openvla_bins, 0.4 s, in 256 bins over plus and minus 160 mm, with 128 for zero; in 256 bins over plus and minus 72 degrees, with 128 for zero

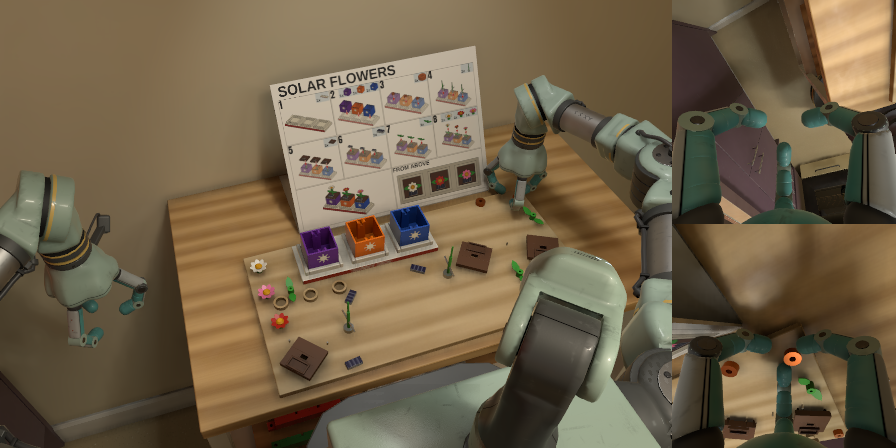R 370 -56 1189, 3 69 72, 79 43 -44, 31, tips 0 -24 133, 20 12 133, -20 12 132. L -343 142 844, 3 69 72, 91 -32 27, 42, tips 0 29 132, 25 -14 132, -25 -14 132. Base. Camera 847, -3 -69 -73

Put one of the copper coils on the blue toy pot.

128 128 128 128 128 128 41 128 133 128 125 126 127 131 126 128 128 128 128 128 128 128 76 128 128 128 128 128 128 128 128 128 128 128 128
